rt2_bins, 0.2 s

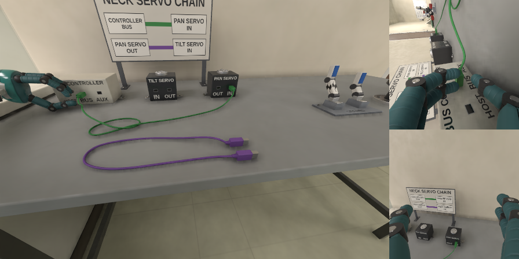R 519 -131 472, 83 56 -7, 56 -83 2, 126, tips 0 -75 146, 12 74 147, -12 74 147. L 498 497 55, 57 -78 -26, -4 28 -96, 17, tips 0 35 146, 12 1 141, -12 1 141. Base. Head 14 33. Camera 194 21 188, 81 20 -55, 24 -97 0

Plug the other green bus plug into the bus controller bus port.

0 128 128 128 128 128 128 0 128 128 128 128 128 128 128 128 128 115 132 137 142 122 119 221 128 128 128 128 128 128 128 128 128 128 128 128 128 128
